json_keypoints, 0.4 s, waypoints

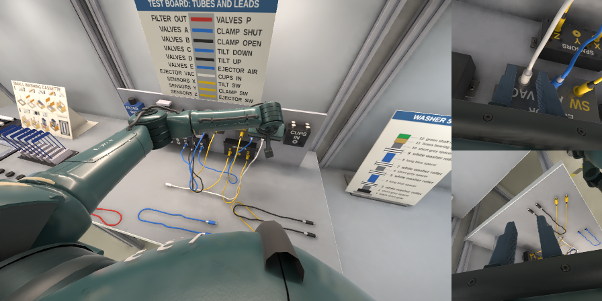R 260 -437 281, 19 34 -92, -88 47 -1, 28. L 587 -3 200, 56 0 -83, 0 100 -1, 28. Base. Head 15 45. Camera 108 21 590, 68 18 -71, 26 -97 0
{"right": {"points": [237.4, -477.7, 391.7, 281.8, -448.2, 281.4, 239.2, -425.3, 281.1]}, "left": {"points": [520.0, -2.9, 299.8, 586.9, 20.8, 200.0, 586.9, -27.7, 200.3]}, "base": [0.0, 0.0, 0.000], "head": [0.262, 0.785]}

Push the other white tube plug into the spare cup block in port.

{"right": {"points": [237.6, -477.5, 391.7, 281.9, -448.0, 281.4, 239.4, -425.1, 281.0]}, "left": {"points": [430.9, 16.2, 326.1, 497.4, 39.6, 225.9, 497.4, -8.9, 226.4]}, "base": [-0.3, 0.0, 0.000]}
